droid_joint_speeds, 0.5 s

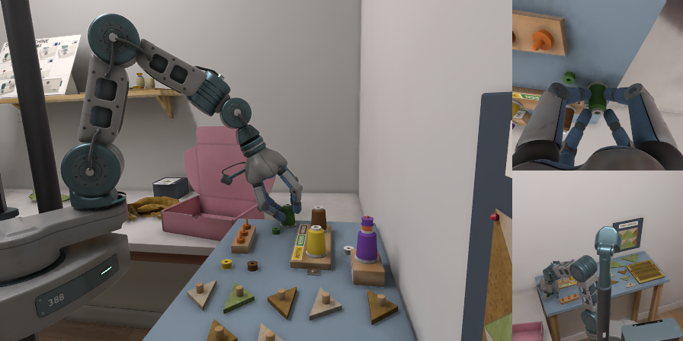R joints -71 32 8 122 8 24 -33, 471 389 45, 41 16 -90, 32 90 31, 38, tips 0 -28 157, 27 0 158, 0 29 157, -29 0 157. Torso joints 522. Base. Camera 715 -367 301, -38 90 -20, 92 38 -5

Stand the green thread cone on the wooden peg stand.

[0.00, 0.00, 0.02, 0.01, 0.00, -0.02, 0.01, 0.91, 0.000, 0.015, -0.003, -0.021, 0.000, -0.007, 0.000, -0.019, -0.005, 0.019, 0.000, -0.005, 0.000, 0.000, 0.000, 0.000]
